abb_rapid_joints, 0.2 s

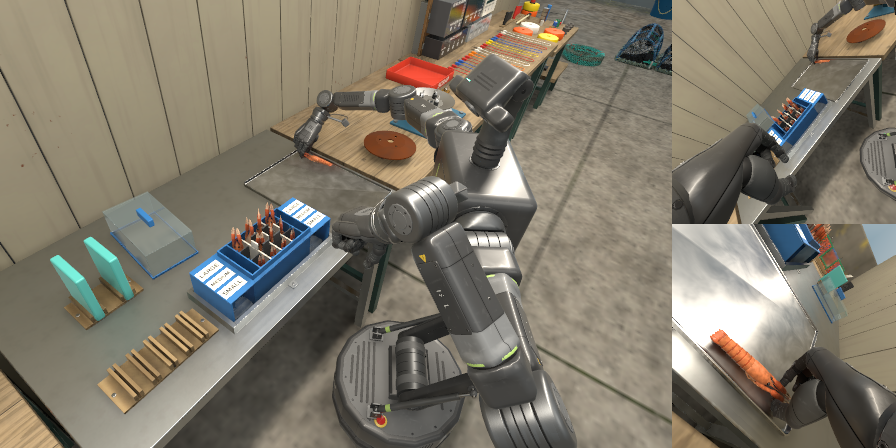R joints 71 69 -85 51 134 -63 -106, 486 -558 870, 24 -11 -97, 40 91 0, 10, tips 15 28 124, 15 64 126, 7 43 74, -10 40 66, -21 39 60. L joints -5 95 57 121 128 -91 -3, 261 301 1237, 0 0 -100, -65 76 0, 9, tips 15 -30 124, 16 -65 126, 6 -43 74, -10 -40 66, -21 -40 59. Torso joints 312. Base. Camera 300 783 1753, 2 -73 -68, -99 -9 7
T_ROB_R: MoveAbsJ [70.6,69.4,-85.2,51.0,134.5,-62.6,-106.3], vmax, fine, tool0;
T_ROB_R: g_MoveTo 10.3;
T_ROB_R: Set_thumb [15.1,28.4,124.4];
T_ROB_R: Set_index [15.1,64.2,125.6];
T_ROB_R: Set_middle [6.7,43.2,73.6];
T_ROB_R: Set_ring [-9.6,39.9,65.6];
T_ROB_R: Set_little [-21.5,39.3,59.7];
T_ROB_L: MoveAbsJ [-4.8,95.3,56.6,120.6,128.4,-90.9,-2.5], vmax, fine, tool0;
T_ROB_L: g_MoveTo 9.4;
T_ROB_L: Set_thumb [14.9,-29.6,124.3];
T_ROB_L: Set_index [15.5,-64.6,125.8];
T_ROB_L: Set_middle [6.4,-43.3,74.3];
T_ROB_L: Set_ring [-9.7,-39.9,66.1];
T_ROB_L: Set_little [-21.4,-39.5,59.1];
Set_torso [311.9];
Set_base [0.0,0.0,0.0];

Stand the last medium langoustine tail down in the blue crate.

T_ROB_R: g_MoveTo 0.0;
T_ROB_R: Set_thumb [15.1,31.9,123.4];
T_ROB_R: Set_index [15.6,58.7,124.2];
T_ROB_R: Set_middle [6.6,43.1,73.7];
T_ROB_R: Set_little [-21.4,39.3,58.8];
T_ROB_L: Set_thumb [14.8,-29.6,124.3];
T_ROB_L: Set_index [16.1,-64.8,125.8];
T_ROB_L: Set_middle [6.3,-43.3,74.5];
T_ROB_L: Set_ring [-9.8,-40.6,65.5];
T_ROB_L: Set_little [-21.2,-39.5,58.5];
Set_base [0.0,-0.1,0.0];
